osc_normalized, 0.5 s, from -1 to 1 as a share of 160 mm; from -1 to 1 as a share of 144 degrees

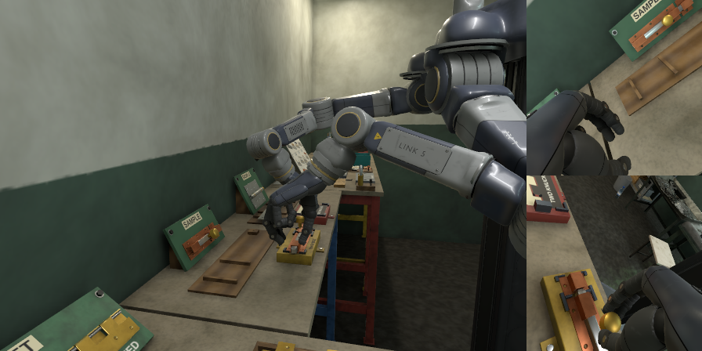R 405 -12 914, 0 0 -100, -77 -64 0, 17, tips 15 29 124, 23 60 126, 5 62 125, -10 43 56, -22 42 51. L 375 278 959, 0 -1 -100, -100 1 0, 25, tips 15 -26 125, 24 -67 125, 7 -66 125, -10 -41 66, -21 -39 60. Base. Camera 258 921 1192, 26 -95 -17, -97 -26 -1

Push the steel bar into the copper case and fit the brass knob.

[-0.072, 0.113, -0.053, -0.002, 0.001, 0.070, 0.95, 0.000, 0.000, 0.000, 0.000, 0.000, 0.000, 0.000, 0.000, 0.000, 0.000, 0.000, 0.000, 0.000, 0.000, 0.000, 0.002, 0.009, 0.007, -0.001, -0.001, 0.003, 0.48, 0.000, 0.000, 0.000, 0.000, 0.000, 0.000, 0.000, 0.000, 0.000, 0.000, 0.000, 0.000, 0.000, 0.000, 0.000, 0.000, 0.000, 0.000]
